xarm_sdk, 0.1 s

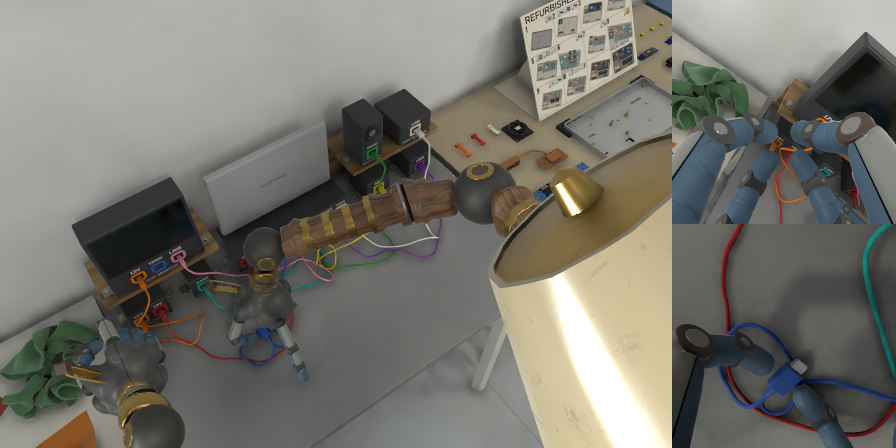R 698 98 13, -2 20 -98, 12 -97 -21, 32, tips 0 -25 163, 143 0 160, 0 26 163, -146 0 157. L 718 359 249, 90 6 -43, 43 -17 89, 25, tips 0 23 178, 22 0 179, 0 -22 179, -22 0 179. Base. Camera 86 239 1184, 52 -30 -80, -55 -83 -5
right.set_servo_cartesian([697.6, 98.0, 12.6, -168.1, -0.1, 6.9])
right.set_gripper_position(138)
right.move_thumb(0.0, -25.4, 163.0)
right.move_index(143.4, 0.0, 159.9)
right.move_middle(0.4, 25.8, 162.7)
right.move_ring(-145.8, -0.2, 157.4)
left.set_servo_cartesian([718.2, 358.7, 248.6, 115.7, -10.1, 89.1])
left.set_gripper_position(108)
left.move_thumb(0.0, 22.6, 178.5)
left.move_index(22.0, -0.1, 178.7)
left.move_middle(0.0, -21.9, 178.7)
left.move_ring(-21.8, 0.0, 178.8)
base.move(0.0, 0.0, 0.0)

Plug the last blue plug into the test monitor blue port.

right.set_servo_cartesian([697.2, 98.0, 11.3, -168.1, -0.3, 6.9])
right.set_gripper_position(137)
right.move_thumb(0.0, -25.3, 163.0)
right.move_index(146.4, 0.0, 157.0)
right.move_middle(0.4, 25.9, 162.7)
right.move_ring(-145.3, -0.2, 158.0)
left.set_servo_cartesian([718.3, 358.7, 248.6, 115.7, -10.1, 89.1])
left.set_gripper_position(110)
left.move_thumb(0.0, 22.9, 179.1)
left.move_index(21.9, 0.1, 178.9)
left.move_middle(0.0, -22.3, 178.8)
left.move_ring(-22.2, 0.0, 179.0)
base.move(0.0, -0.1, 0.0)
